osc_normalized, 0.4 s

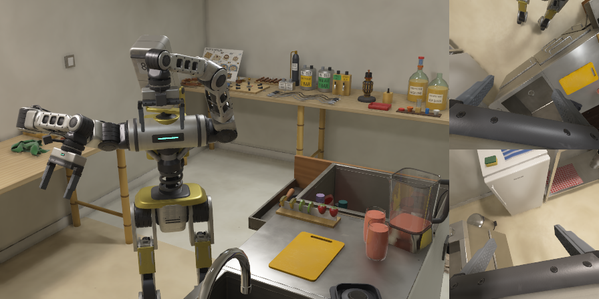R 476 -356 311, 39 -41 -82, -73 -69 0, 110. L 404 -24 466, 0 0 -100, 0 100 0, 110. Base. Camera 1959 -58 956, -93 14 -35, 15 99 -2

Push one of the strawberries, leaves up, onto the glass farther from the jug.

[0.000, 0.000, 0.000, 0.000, 0.000, 0.000, -1.00, 0.000, 0.000, 0.000, 0.000, 0.000, 0.000, -1.00, 0.358, 0.000, -0.001]
